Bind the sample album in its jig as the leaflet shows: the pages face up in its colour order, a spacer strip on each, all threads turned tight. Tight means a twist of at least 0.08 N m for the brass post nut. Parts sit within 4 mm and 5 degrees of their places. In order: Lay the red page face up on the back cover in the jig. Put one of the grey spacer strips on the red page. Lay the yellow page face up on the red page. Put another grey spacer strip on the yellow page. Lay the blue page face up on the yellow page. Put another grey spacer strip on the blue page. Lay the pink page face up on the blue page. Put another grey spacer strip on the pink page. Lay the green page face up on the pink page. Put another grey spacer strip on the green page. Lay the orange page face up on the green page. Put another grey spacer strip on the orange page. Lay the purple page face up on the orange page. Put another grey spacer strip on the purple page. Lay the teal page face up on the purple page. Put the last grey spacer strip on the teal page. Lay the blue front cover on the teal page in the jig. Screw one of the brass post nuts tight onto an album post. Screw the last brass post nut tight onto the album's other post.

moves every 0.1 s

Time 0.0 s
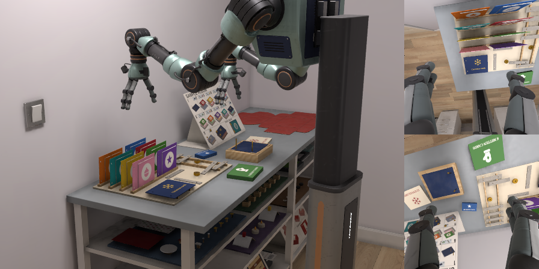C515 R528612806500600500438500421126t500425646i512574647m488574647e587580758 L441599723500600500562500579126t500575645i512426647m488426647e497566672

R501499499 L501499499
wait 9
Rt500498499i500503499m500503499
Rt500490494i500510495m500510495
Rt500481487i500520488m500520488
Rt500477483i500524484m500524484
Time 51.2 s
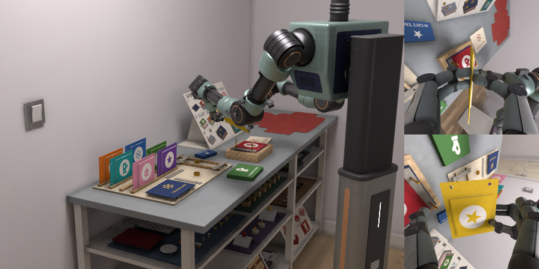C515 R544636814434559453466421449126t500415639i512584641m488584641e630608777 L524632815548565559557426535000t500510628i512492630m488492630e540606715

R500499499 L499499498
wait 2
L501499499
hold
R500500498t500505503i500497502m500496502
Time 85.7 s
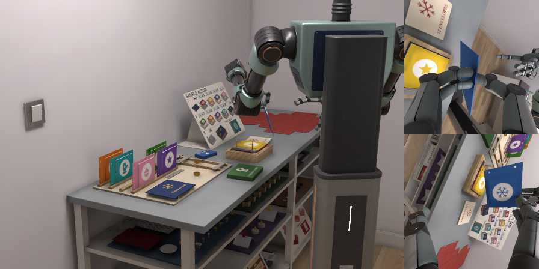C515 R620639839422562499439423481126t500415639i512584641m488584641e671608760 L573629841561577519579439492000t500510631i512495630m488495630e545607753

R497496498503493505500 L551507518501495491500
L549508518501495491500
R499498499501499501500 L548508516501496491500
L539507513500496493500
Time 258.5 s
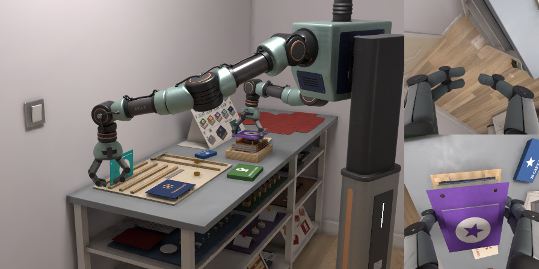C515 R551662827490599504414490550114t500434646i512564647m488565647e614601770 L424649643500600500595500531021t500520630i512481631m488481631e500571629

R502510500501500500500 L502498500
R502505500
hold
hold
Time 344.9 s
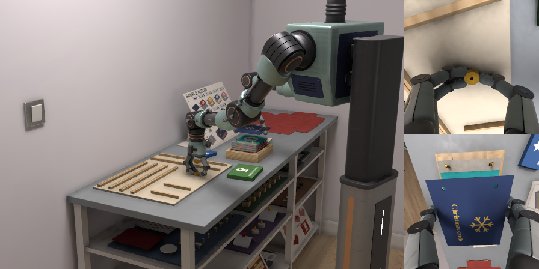C515 R555655836500600500412500547123t500428646i512568647m488568648e606592774 L493683759500600500570500429018t500521630i512485631m488485631e535602694

Lt500494497i500502498m500502498
Lm500503498
Lt500495498i500504499m500505498
hold
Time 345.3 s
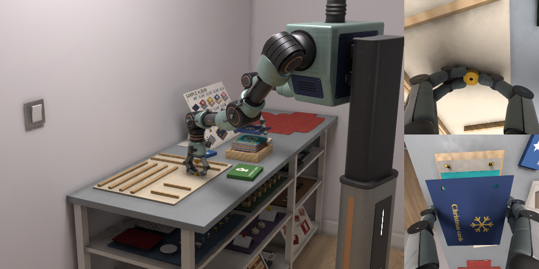C515 R555655836500600500412500547123t500428646i512568647m488568648e606592774 L493683759500600500570500429017t500518629i512484630m488485631e535602694

hold
L501493498
L501488498
L501481498
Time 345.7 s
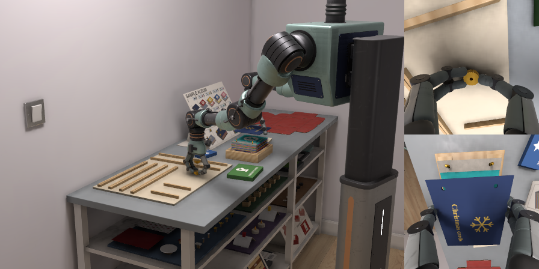C515 R555655836500600500412500547123t500428646i512568647m488568648e606592774 L493681758500600500570500429016t500518629i512485631m488485631e536603693

L500474499500499500500
L496467500500495500500
L492461501500491500500
L489461501500488499500
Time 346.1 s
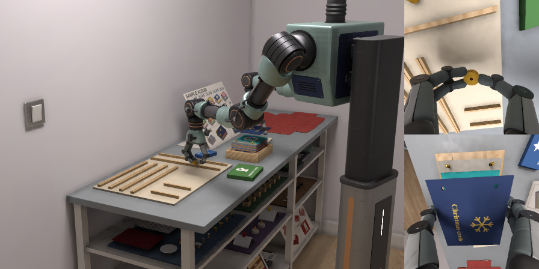C515 R555655836500600500412500547123t500428646i512568647m488568648e606592774 L491668759499600500575501434016t500518629i512485631m488485631e537603693

L488465500500487499500
L490473499500489500500
L493481500500492500500
L497490499
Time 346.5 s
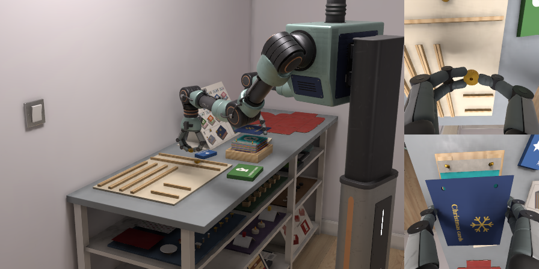C515 R555655836500600500412500547123t500428646i512568647m488568648e606592774 L487657759500600500584500446016t500518629i512485631m488485631e534601694

hold
hold
Lt500496499i500505497m500505497
hold
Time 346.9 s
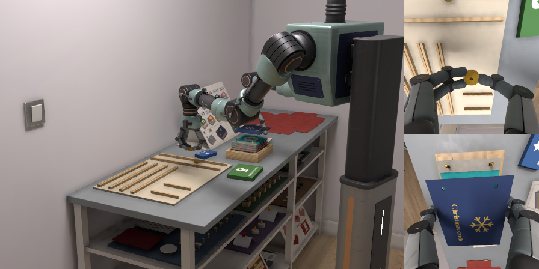C515 R555655836500600500412500547123t500428646i512568647m488568648e606592774 L487656759500600500585500447016t500518629i512485631m488485631e534601694

hold
R498499494502500499500
R495499490503500498500
R496499491502500498500 L500498499500499500500
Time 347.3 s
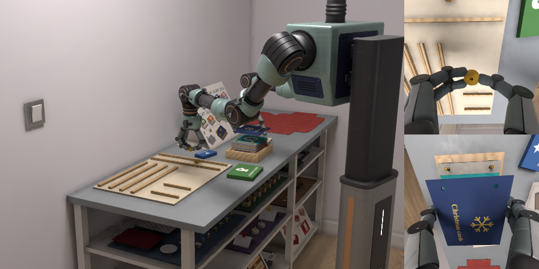C515 R554656834502600502412500547123t500428646i512568647m488568648e606593772 L487656759500600500585500447017t500519629i512485630m488485631e534601694

hold
L501499499500500500500
hold
hold
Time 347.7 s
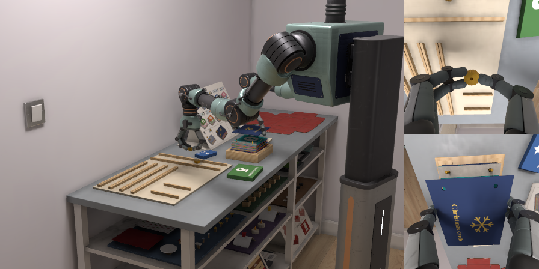C515 R554656834503600503412501547123t500428646i512568647m488568648e605593772 L487656759500600500585500448017t500519629i512485630m488485631e534600694

hold
R500498498
hold
hold
hold
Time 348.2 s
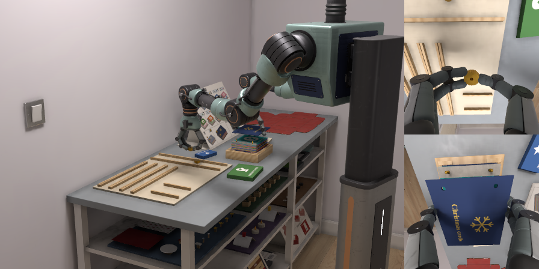C515 R553656834503600503412501547123t500428646i512568647m488568648e605593772 L487656760500600500585500447017t500519629i512485630m488485631e534600694

R499501493
R496503488
R495504485501501499500
R495503488
